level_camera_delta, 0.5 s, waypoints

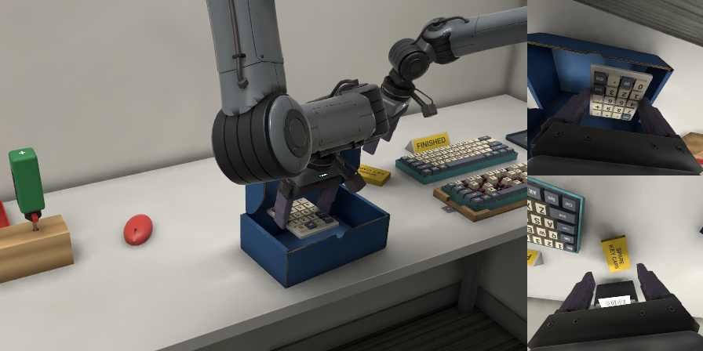R 268 624 1354, -20 97 14, -55 0 -83, 75. L 80 615 1023, -14 97 20, -84 -1 -55, 85. Base. Camera 1518, 1 47 88, 100 -1 0

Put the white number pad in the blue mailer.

R499500499500500500500 L493575511500500500493 B500500500
